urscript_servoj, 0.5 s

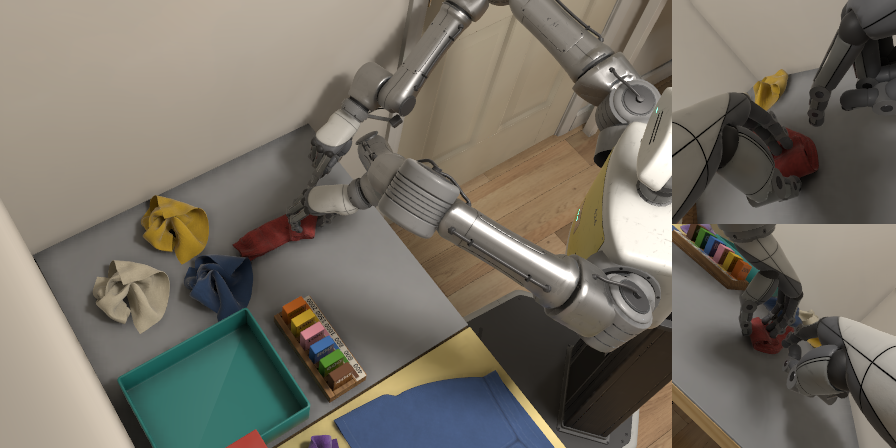R joints 93 58 -110 108 105 1 -11, 672 -96 30, 15 30 -94, 43 84 34, 0, tips 27 86 101, 32 119 131, 5 44 71, -10 41 63. L joints 114 23 -121 93 -120 64 -53, 668 26 26, 24 7 -97, -92 -29 -25, 35, tips 15 -27 134, 25 -77 135, 7 -78 135, -12 -75 131. Torso joints 581. Base. Camera 452 919 1504, 9 -52 -85, -96 -26 6
servoj([1.6169, 1.0189, -1.9265, 1.8820, 1.8339, 0.0137, -0.1904]) # right
rq_move(255) # right
set_thumb([0.027, 0.086, 0.101]) # right
set_index([0.032, 0.119, 0.131]) # right
set_middle([0.005, 0.044, 0.071]) # right
set_ring([-0.010, 0.041, 0.063]) # right
servoj([1.9918, 0.3951, -2.1109, 1.6283, -2.0872, 1.1099, -0.9332]) # left
rq_move(169) # left
set_thumb([0.015, -0.027, 0.134]) # left
set_index([0.025, -0.077, 0.135]) # left
set_middle([0.007, -0.078, 0.135]) # left
set_ring([-0.012, -0.075, 0.131]) # left
set_torso([0.581])
set_base([0.000, 0.000, 0.0000])

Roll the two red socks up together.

set_thumb([0.028, 0.086, 0.102]) # right
set_middle([0.006, 0.043, 0.070]) # right
servoj([1.9828, 0.3880, -2.1165, 1.6177, -2.1013, 1.1117, -0.9273]) # left
rq_move(191) # left
set_thumb([0.015, -0.031, 0.134]) # left
set_index([0.025, -0.072, 0.135]) # left
set_middle([0.007, -0.072, 0.135]) # left
set_ring([-0.012, -0.072, 0.131]) # left
set_base([0.000, 0.000, 0.0003])
